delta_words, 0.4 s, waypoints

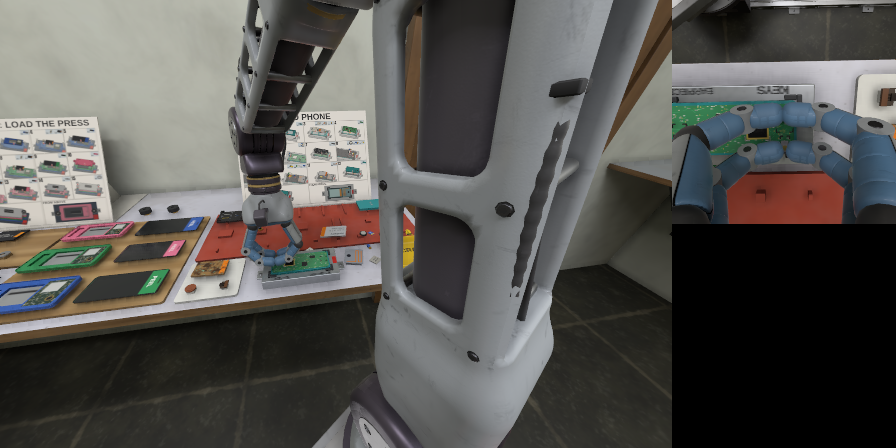R -125 327 345, 4 97 -23, -99 0 -17, 0, tips 18 -7 130, 18 6 129, -18 9 131, -18 -9 131. Base. Head -41 34. Camera 368, 0 56 83, 100 0 0

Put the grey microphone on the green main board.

R left 1 down 8 away 1 tipnear 1t500501500i500498499m500496498r500504498 B500500500
